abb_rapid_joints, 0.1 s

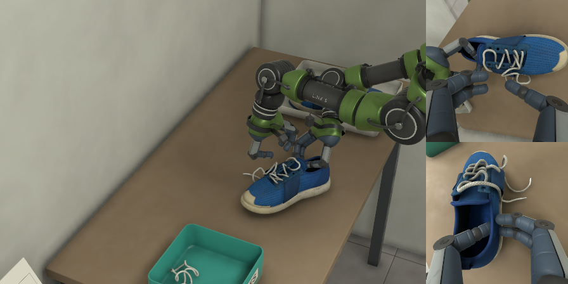R joints -11 8 57 56 -81 12, 487 15 55, 37 55 -75, 82 -57 -1, 1, tips 0 -11 128, 12 7 130, -12 8 131. L joints -14 14 75 -15 -81 -110, 529 83 132, -20 -34 -92, 56 73 -39, 25, tips 0 21 130, 12 -21 131, -12 -21 131. Torso joints 822. Base. Camera 23 1438 1213, 37 -72 -59, -89 -45 -1
T_ROB_R: MoveAbsJ [-10.8,8.4,57.0,55.8,-81.4,12.5], vmax, fine, tool0;
T_ROB_R: g_MoveTo 1.1;
T_ROB_R: Set_thumb [0.0,-10.8,127.9];
T_ROB_R: Set_index [11.5,6.5,129.9];
T_ROB_R: Set_middle [-11.5,8.3,131.4];
T_ROB_L: MoveAbsJ [-14.3,13.7,75.5,-15.1,-80.9,-110.3], vmax, fine, tool0;
T_ROB_L: g_MoveTo 24.8;
T_ROB_L: Set_thumb [0.0,21.0,129.7];
T_ROB_L: Set_index [11.5,-21.2,130.6];
T_ROB_L: Set_middle [-11.5,-20.7,130.6];
Set_torso [822.4];
Set_base [0.0,0.0,0.0];

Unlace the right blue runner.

T_ROB_R: MoveAbsJ [-10.7,8.2,55.9,55.7,-80.4,10.2], vmax, fine, tool0;
T_ROB_R: g_MoveTo 0.0;
T_ROB_R: Set_thumb [0.0,4.1,117.6];
T_ROB_R: Set_index [11.5,-4.7,123.6];
T_ROB_R: Set_middle [-11.5,-6.3,122.2];
T_ROB_L: MoveAbsJ [-15.4,6.9,80.4,-17.6,-71.2,-105.1], vmax, fine, tool0;
T_ROB_L: g_MoveTo 16.3;
T_ROB_L: Set_thumb [0.0,16.0,129.7];
T_ROB_L: Set_index [11.5,-16.2,130.6];
T_ROB_L: Set_middle [-11.5,-15.7,130.6];
Set_base [0.1,-0.1,0.0];
